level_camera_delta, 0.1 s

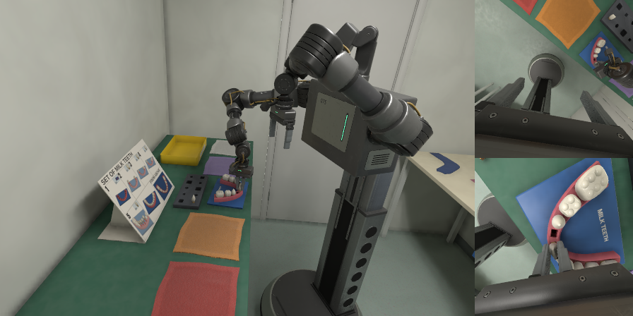R 54 731 1210, 0 100 0, -94 0 34, 14. L 177 375 978, 0 100 0, -33 0 94, 110. Base. Camera 1588, 2 43 90, 100 -6 0

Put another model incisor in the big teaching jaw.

R500507500500500500486 L500500500
